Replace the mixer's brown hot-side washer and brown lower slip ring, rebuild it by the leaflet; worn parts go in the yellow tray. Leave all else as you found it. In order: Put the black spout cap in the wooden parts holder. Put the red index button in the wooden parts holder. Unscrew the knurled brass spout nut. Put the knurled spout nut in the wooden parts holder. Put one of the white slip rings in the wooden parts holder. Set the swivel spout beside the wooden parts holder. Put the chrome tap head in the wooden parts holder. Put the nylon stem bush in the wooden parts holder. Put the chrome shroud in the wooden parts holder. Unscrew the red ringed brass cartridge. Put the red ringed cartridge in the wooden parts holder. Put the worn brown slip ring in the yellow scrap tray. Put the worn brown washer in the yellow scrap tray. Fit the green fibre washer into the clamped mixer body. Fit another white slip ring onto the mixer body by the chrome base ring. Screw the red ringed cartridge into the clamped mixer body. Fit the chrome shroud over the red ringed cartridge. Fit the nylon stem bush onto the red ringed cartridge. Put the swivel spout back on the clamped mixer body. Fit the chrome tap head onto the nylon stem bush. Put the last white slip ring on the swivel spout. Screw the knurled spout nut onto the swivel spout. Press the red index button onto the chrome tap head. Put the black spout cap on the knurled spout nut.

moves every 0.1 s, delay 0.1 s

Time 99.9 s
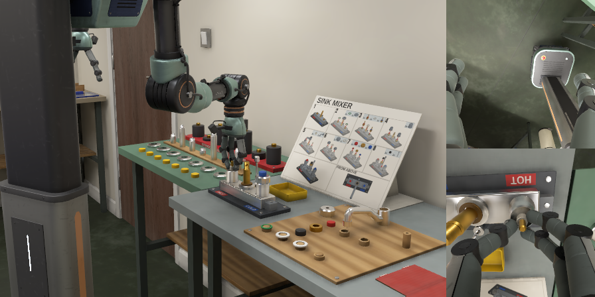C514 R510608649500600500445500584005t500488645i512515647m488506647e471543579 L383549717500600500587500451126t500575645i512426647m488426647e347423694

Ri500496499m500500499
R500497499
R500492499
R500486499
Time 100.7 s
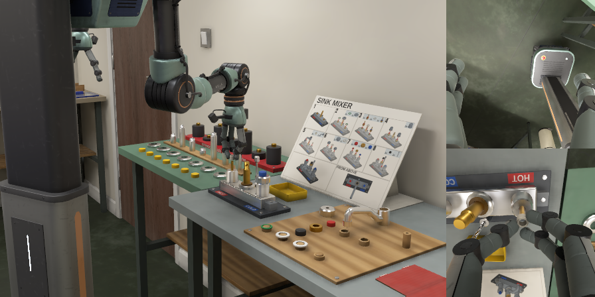C514 R510597648500600500445500584004t500489645i512514647m488506646e471543579 L383549717500600500587500451126t500575645i512426647m488426647e347423694

R519479479
R528485469
R534493462
R536501460
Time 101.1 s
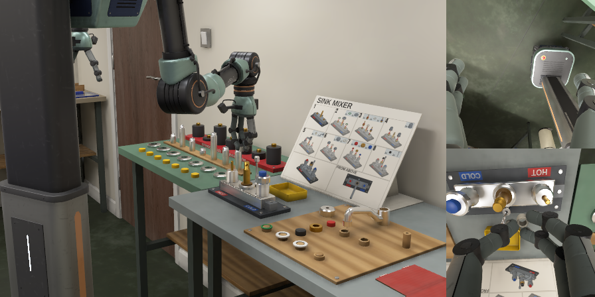C514 R520591637500600500445500584004t500489645i512514647m488506646e483543567 L383549717500600500587500451126t500575645i512426647m488426647e347423694

R537508459
R535513460
R535517460t500503499
R534519462i500496499
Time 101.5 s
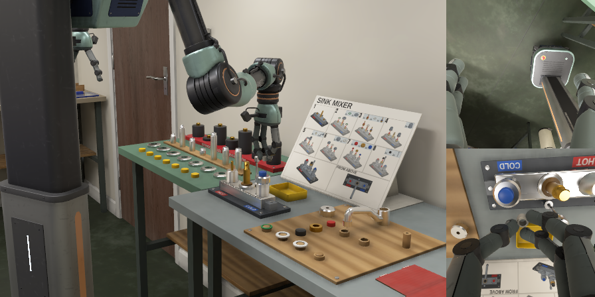C514 R536596620500600500445500584004t500489645i512514647m488506646e501535549 L383549717500600500587500451126t500575645i512426647m488426647e347423694

R533520463
R533522464i500495498
R532524464
R530526466m500499499
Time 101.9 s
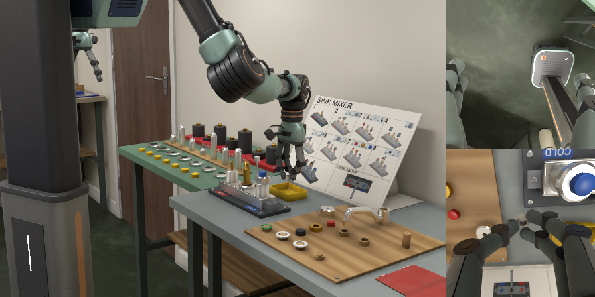C514 R550606605500600500445500584003t500490645i512514647m488506646e510527539 L383549717500600500587500451126t500575645i512426647m488426647e347423694

R529530467t500503499
R523532474
R517532480
R508526489
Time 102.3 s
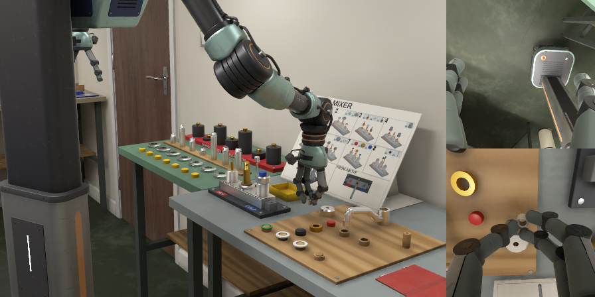C514 R561620594500600500445500584003t500490645i512514647m488505645e512527541 L383549717500600500587500451126t500575645i512426647m488426647e347423694

R503519495
R500511499
hold
hold
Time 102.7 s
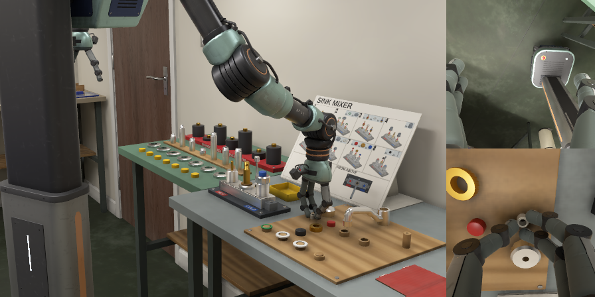C514 R562626593500600500445500584003t500490645i512514647m488505645e511529545 L383549717500600500587500451126t500575645i512426647m488426647e347423694

hold
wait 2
R498499500
hold
hold
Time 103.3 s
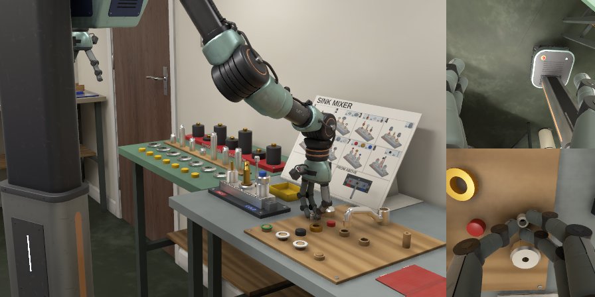C514 R562625593500600500445500584003t500490645i512514647m488505645e511529544 L383549717500600500587500451126t500575645i512426647m488426647e347423694

hold
Rt500502499i500498499
R500500500t500499500i500499500
Rt500498500i500501500m500502500
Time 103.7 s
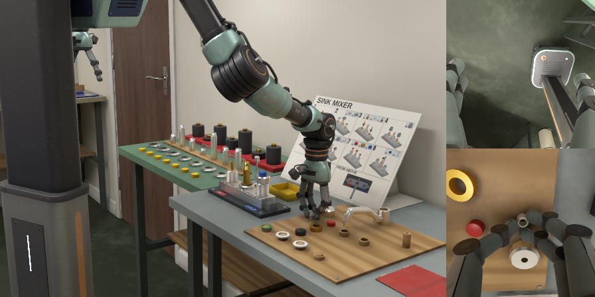C514 R562626593500600500445500584003t500489645i512515647m488505645e511529545 L383549717500600500587500451126t500575645i512426647m488426647e347423694

Rt500497500i500503500m500503500
Rt500496500i500504500m500505500
R499498499t500492500i500508500m500511501
R499491499t500484500i500516500m500519501
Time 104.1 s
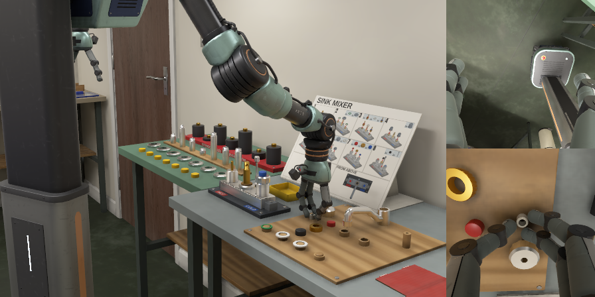C514 R562625593500600500445500584013t500484645i512519647m488510645e511529545 L383549717500600500587500451126t500575645i512426647m488426647e347423694

R498483500t500485500i500513500m500518501
R493473505t500490500i500507500m500513501
R487467511
R480465520
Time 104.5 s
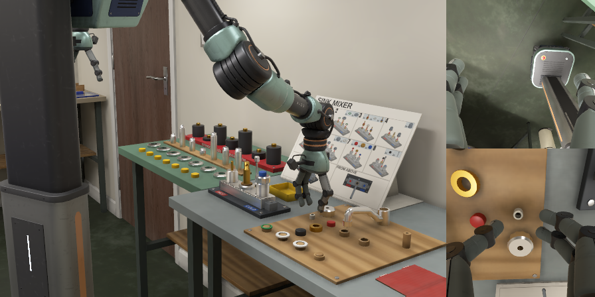C514 R559615596500600500445500584042t500470646i512530647m488528646e512526539 L383549717500600500587500451126t500575645i512426647m488426647e347423694

R474466527
R469468531m500501500
R468472531
R467473533
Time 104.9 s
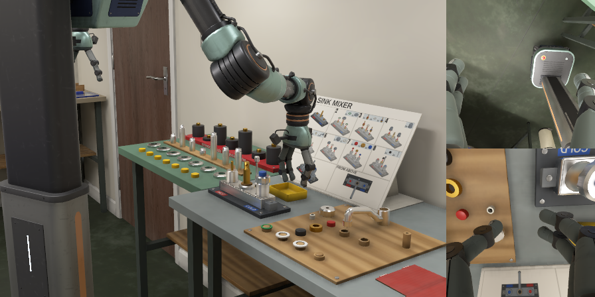C514 R547602608501600500445500584043t500469646i512530647m488529647e509528539 L383549717500600500587500451126t500575645i512426647m488426647e348423694

R467476533
R466479535
R466482535
R465486536
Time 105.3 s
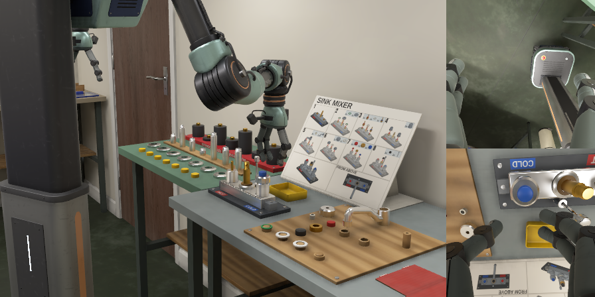C514 R533593623500600500445500584043t500469646i512530647m488529647e498537551 L383549717500600500587500451126t500575645i512426647m488426647e347423694

R464489536
R463493537
R464498536
R466506534
